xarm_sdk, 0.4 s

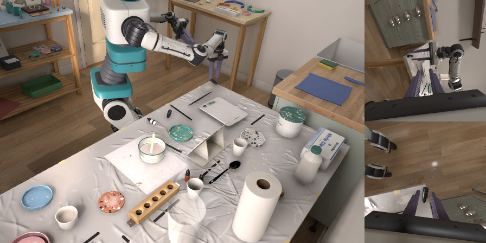R 564 -73 43, 0 0 -100, 99 14 0, 36. L 470 95 190, 25 -90 -35, 11 -33 94, 26. Base. Camera -243 -1517 903, 32 74 -60, 94 -34 8
right.set_servo_cartesian([563.7, -73.3, 43.3, -179.9, -0.1, 97.8])
right.set_gripper_position(239)
left.set_servo_cartesian([469.7, 95.4, 189.9, 110.3, 0.7, 16.0])
left.set_gripper_position(174)
base.move(0.0, 0.0, 0.0)

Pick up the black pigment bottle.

right.set_servo_cartesian([563.7, -73.6, 17.6, -180.0, -0.2, 97.9])
left.set_servo_cartesian([469.7, 95.3, 189.9, 110.3, 0.7, 16.0])
base.move(-0.1, -0.1, 0.0)
